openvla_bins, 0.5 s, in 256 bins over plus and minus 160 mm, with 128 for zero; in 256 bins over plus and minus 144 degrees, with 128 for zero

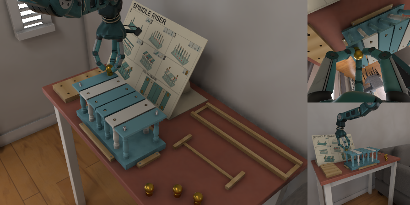R -148 -122 1115, -9 95 28, -18 26 -95, 25, tips 0 -21 154, 17 10 153, -18 11 153. Base. Camera 763, 1 -78 -62

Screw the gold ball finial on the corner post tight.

127 128 127 128 88 97 59 128 123 128 132 130 128 124 130 128 128 128 128
